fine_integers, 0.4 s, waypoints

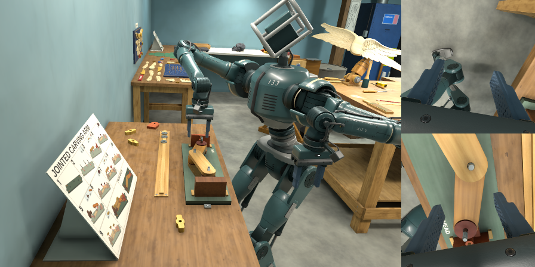R 377 -69 146, 1 2 -100, 91 -42 0, 64. L 271 420 158, 0 0 -100, 94 -34 0, 60. Base. Camera 980 943 631, -48 -79 -38, -87 50 6
37738,-6856,14598,-26424,-16797,-271,6423,27147,41975,15752,-25742,-17973,-2,6006,0,0,0

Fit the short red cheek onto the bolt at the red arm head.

37768,-6795,14588,-26434,-16806,-247,6423,27166,42031,15708,-25752,-17982,-2,6006,-401,-297,-282
